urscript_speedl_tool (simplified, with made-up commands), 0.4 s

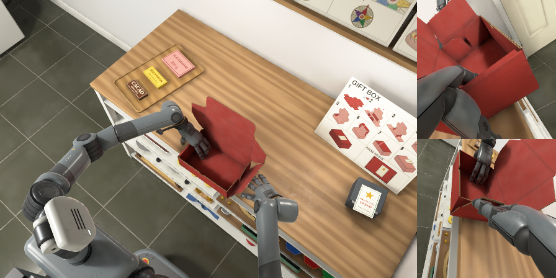R 157 1308 437, 0 100 0, -35 0 94, 32, tips 74 88 84, 32 128 111, 6 143 110, -21 140 101. L -109 1409 719, 3 100 -4, -82 5 57, 96, tips 17 11 122, 29 -104 124, 6 -104 124, -18 -104 121. Base. Camera 2245, -3 88 48, 100 3 0

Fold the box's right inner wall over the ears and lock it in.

right: speedl(in_tool([0.000, 0.000, 0.000, 0.00, 0.00, 0.00]), a=5)
right: rq_move(0)
right: set_thumb([-0.142, -0.176, 0.055])
right: set_index([-0.004, -0.043, 0.023])
right: set_middle([0.000, -0.074, 0.024])
right: set_ring([0.005, -0.058, 0.032])
left: speedl(in_tool([0.000, 0.000, 0.000, 0.00, 0.00, 0.00]), a=5)
left: rq_move(0)
left: set_thumb([0.000, 0.000, 0.000])
left: set_index([0.000, 0.000, 0.000])
left: set_middle([0.000, -0.003, 0.001])
left: set_ring([0.000, 0.000, 0.000])
set_base([0.000, 0.000, 0.002])
